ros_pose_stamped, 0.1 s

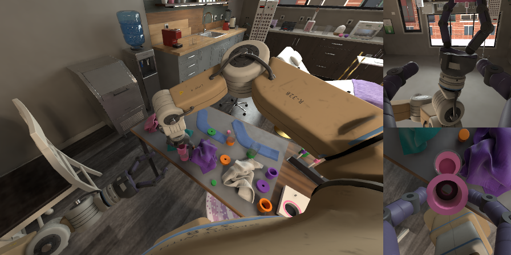R 438 -118 1012, 27 -15 -95, -50 -86 0, 42, tips 0 -30 146, 0 29 146. L 353 -1 1082, 34 -94 0, 94 34 0, 70, tips 0 44 146, 0 -43 147. Base. Head -22 46. Camera 91 -29 1510, 64 -26 -72, -38 -93 0
right_pose: {position: {x: 0.4385, y: -0.1182, z: 1.0119}, orientation: {x: 0.953, y: -0.259, z: 0.150, w: 0.039}}
right_gripper: {position: 0.0425}
right_thumb: {thumb_x: 0.0000, thumb_y: -0.0297, thumb_z: 0.1456}
right_index: {index_x: 0.0000, index_y: 0.0294, index_z: 0.1461}
left_pose: {position: {x: 0.3532, y: -0.0009, z: 1.0819}, orientation: {x: 0.407, y: 0.577, z: -0.407, w: 0.580}}
left_gripper: {position: 0.0701}
left_thumb: {thumb_x: 0.0000, thumb_y: 0.0438, thumb_z: 0.1465}
left_index: {index_x: 0.0000, index_y: -0.0429, index_z: 0.1469}
base: {forward: 0.0000, left: 0.0000, turn_left: 0.000}
head: {pan: -0.385, tilt: 0.801}

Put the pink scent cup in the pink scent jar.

right_pose: {position: {x: 0.4385, y: -0.1182, z: 1.0121}, orientation: {x: 0.953, y: -0.259, z: 0.150, w: 0.039}}
right_gripper: {position: 0.0278}
right_thumb: {thumb_x: 0.0000, thumb_y: -0.0134, thumb_z: 0.1408}
right_index: {index_x: 0.0000, index_y: 0.0072, index_z: 0.1397}
left_pose: {position: {x: 0.3531, y: -0.0009, z: 1.0820}, orientation: {x: 0.408, y: 0.577, z: -0.406, w: 0.579}}
left_thumb: {thumb_x: 0.0000, thumb_y: 0.0442, thumb_z: 0.1465}
left_index: {index_x: 0.0000, index_y: -0.0431, index_z: 0.1469}
base: {forward: 0.0003, left: 0.0000, turn_left: 0.000}
